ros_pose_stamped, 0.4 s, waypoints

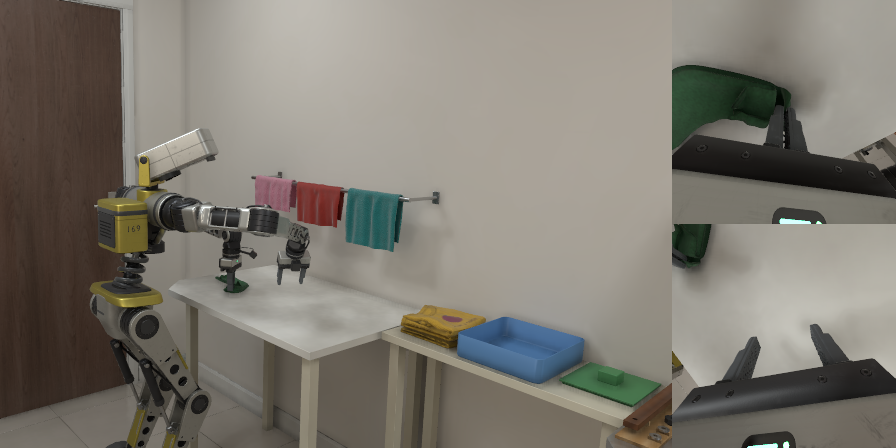R 428 -292 95, 17 39 -91, 91 -42 0, 71. L 342 -37 25, -1 -1 -100, -80 -59 2, 4. Base. Camera -915 -1939 649, 68 72 -16, 73 -68 4
right_pose: {position: {x: 0.4284, y: -0.2923, z: 0.0948}, orientation: {x: -0.822, y: -0.527, z: -0.182, w: 0.119}}
right_gripper: {position: 0.0707}
left_pose: {position: {x: 0.3423, y: -0.0369, z: 0.0251}, orientation: {x: 0.893, y: -0.450, z: -0.005, w: 0.007}}
left_gripper: {position: 0.0040}
base: {forward: 0.0000, left: 0.0000, turn_left: 0.000}

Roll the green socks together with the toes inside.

right_pose: {position: {x: 0.4283, y: -0.2919, z: 0.0947}, orientation: {x: -0.822, y: -0.527, z: -0.182, w: 0.119}}
left_pose: {position: {x: 0.3536, y: -0.0276, z: 0.0490}, orientation: {x: 0.886, y: -0.447, z: -0.058, w: 0.112}}
left_gripper: {position: 0.0063}
base: {forward: -0.0003, left: 0.0000, turn_left: 0.000}
